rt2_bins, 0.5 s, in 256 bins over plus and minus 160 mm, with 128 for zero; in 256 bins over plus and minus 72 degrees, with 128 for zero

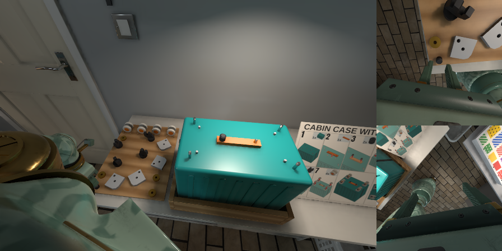R 415 -391 501, 0 0 -100, 0 -100 0, 110. L 119 503 64, 0 0 -100, 22 -97 0, 31. Base. Head 38 45. Camera 143 50 624, 56 43 -71, 61 -79 0

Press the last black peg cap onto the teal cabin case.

0 128 128 128 128 128 128 0 128 128 102 128 128 128 184 128 128 128 128 128
